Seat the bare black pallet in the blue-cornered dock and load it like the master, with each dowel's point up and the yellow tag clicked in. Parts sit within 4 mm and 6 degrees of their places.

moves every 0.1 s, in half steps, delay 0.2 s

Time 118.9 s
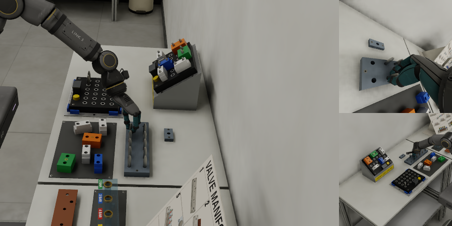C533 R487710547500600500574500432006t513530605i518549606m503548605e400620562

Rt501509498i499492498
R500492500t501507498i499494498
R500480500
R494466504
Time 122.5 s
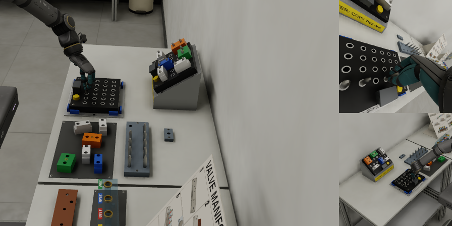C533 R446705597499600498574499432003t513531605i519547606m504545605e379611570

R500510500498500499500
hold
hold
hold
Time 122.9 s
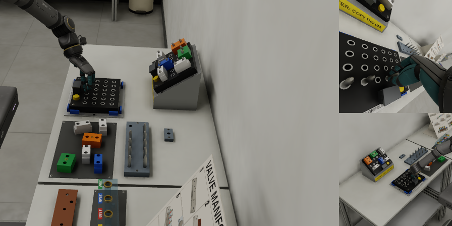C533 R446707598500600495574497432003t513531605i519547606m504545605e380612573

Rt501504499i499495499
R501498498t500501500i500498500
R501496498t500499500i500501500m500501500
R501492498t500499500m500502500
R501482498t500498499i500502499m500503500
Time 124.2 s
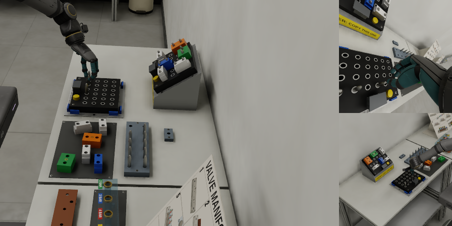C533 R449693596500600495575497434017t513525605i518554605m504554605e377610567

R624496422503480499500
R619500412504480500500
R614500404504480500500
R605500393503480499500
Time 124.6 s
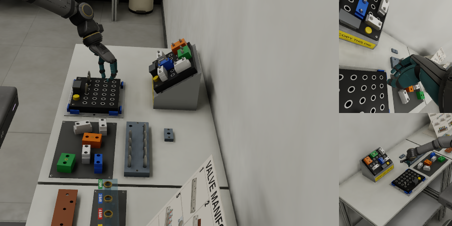C533 R467690587499600496580498441017t513525605i518554605m504554605e382611567

R597500386503480497500
R587500380503480497500
R578502376503480497500
R565512382503482499500
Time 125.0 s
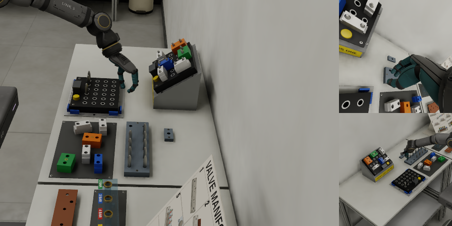C533 R484690572499600498586500450017t513525605i518554605m504554605e390614563

R553528394503484499500
R538550422503488499500
R525568448
R514580471
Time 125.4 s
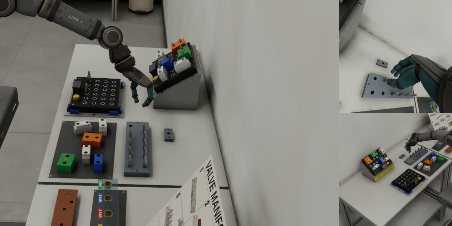C533 R495692554499600499591500459017t513525605i518554605m504554605e397617556

R506580485
R502568494
R499554497
R499532497
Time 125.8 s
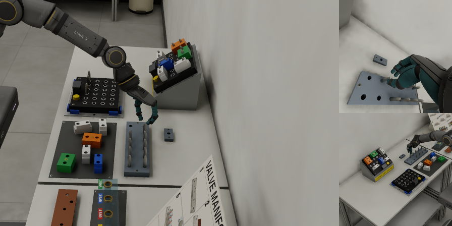C533 R498703547500600500592500462017t513525605i518554605m504554605e403621554

hold
R500506500
hold
R500500500
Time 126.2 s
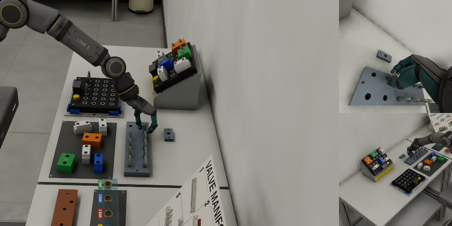C533 R498710547500600500592500462017t513525605i518554605m504554605e405624555

hold
Rt500503500i500498500m500497500
Rt500506500i500495500m500495500
hold
Rt500505500i500495500m500495500
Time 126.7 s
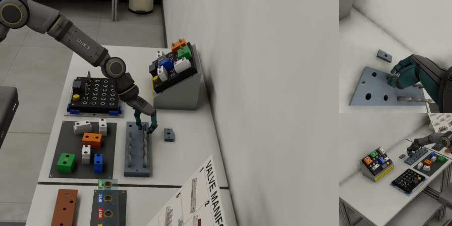C533 R498710547500600500592500461014t513526605i518553605m504553605e405624556

Rt500505500i500495500m500495500
Rt500500499i500499500m500495500
Rm500495500
Rt501506498i500496498m500500499
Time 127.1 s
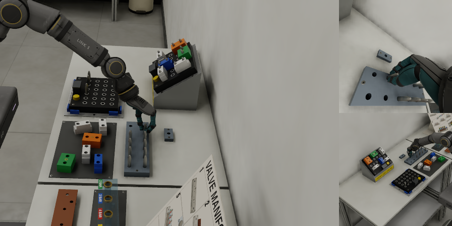C533 R498710547500600500592500461005t513530605i518549606m504547606e405624556

R501498498t501508498i500495498
R501486498t500507499i500496499
R497472501
R488458508502500501500m500499500
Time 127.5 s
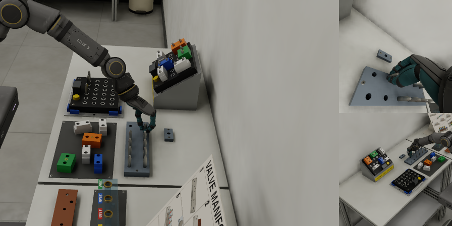C533 R498710547500600500592500461004t513531604i518548605m504546605e405624556

R472452521503500503500
R445456545507500505500
R419464567510498506500
R400476583514498508500
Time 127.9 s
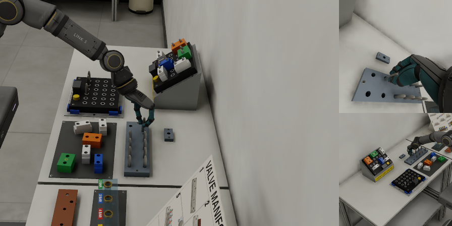C533 R496704549499600501592501461003t512532605i518548606m504546605e402621555

R389484589515500510500
R386492592515500510500t502505498i499495498m500498499
R386496592514500512500t502506498i499494498
R389500589513500510500
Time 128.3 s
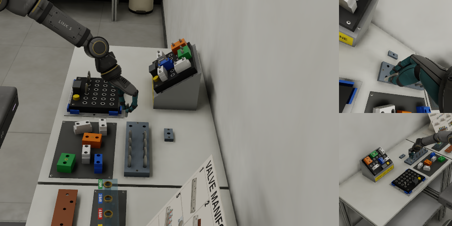C533 R481700562496600508592507462003t512532605i518548606m504546605e391614557

R393502584513500510500
R401502581513500510500
R407504575513500510500
R418506566512500509500
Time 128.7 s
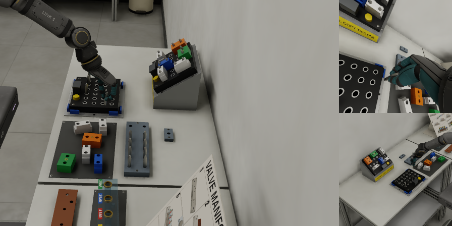C533 R463700576491598515592514463003t512532604i518548606m504546605e380609557

R428508557510500508500
R449514540
R471518523
R487516510
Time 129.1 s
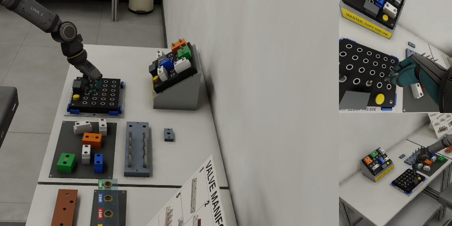C533 R450701587487597521591520464003t512532604i518548606m504546605e372607556

hold
hold
hold
hold
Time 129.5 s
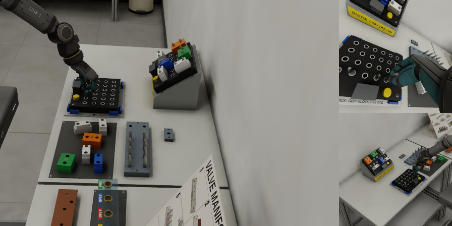C533 R447703589486597522591521464003t512532604i518548606m504546605e372607557

R501502496498500499500
R501504492496500499500
R501506492
R503506493496498499500
R500506500489500496500
R496504505478500489500
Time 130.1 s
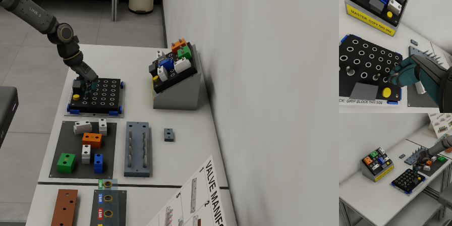C533 R447703588487597520591520464003t512532604i518548606m504546605e372607557

R491504512469500481500
R490504515464500477500
R492506514471500480500
R496508511482500486500
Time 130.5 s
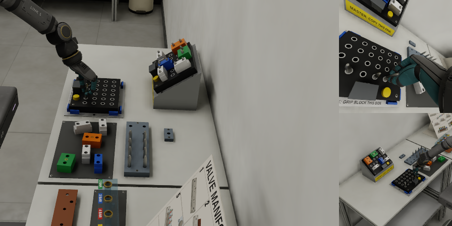C533 R447704588491599511592513462003t513531604i518548606m504546605e373607558

R500510506
R499512502
R500510500
R501506498
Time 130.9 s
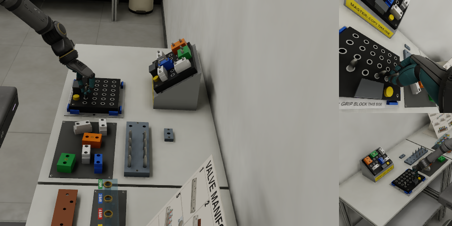C533 R446706590500600499592500462003t513531604i518548606m504545605e374608561

hold
hold
hold
Rt501503499i500497499m500499500
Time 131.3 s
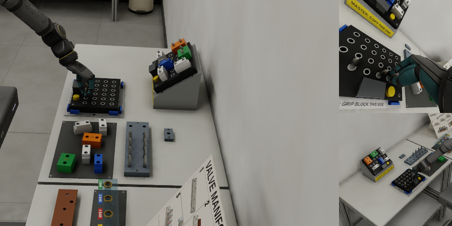C533 R446707590500600498592499462003t513531604i518548606m504545605e375608562

R501498498t499500500i500499500m500500501
R501496498t500499500i500501500m500501500
R501492498t500499500i500502500m500502500
R501482498t500498500i500503500m500503500
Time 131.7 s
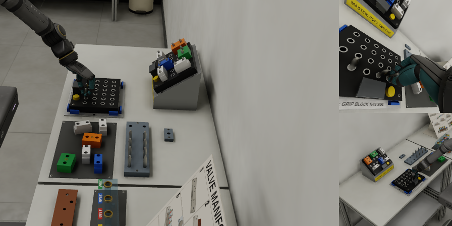C533 R446707590500600498592499462004t512531605i518548606m504545605e375608562

R503468499t500497500i500503500m500504500
R505444498t500495500i500504500m500506500
R512426492
R535426477
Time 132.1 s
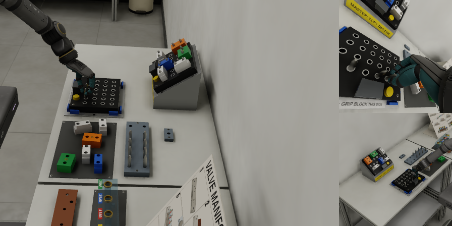C533 R446705590500600498592499462009t512529605i518551606m504548605e373607561

R559440461
R587464440m500501500
R605482426
R612492409
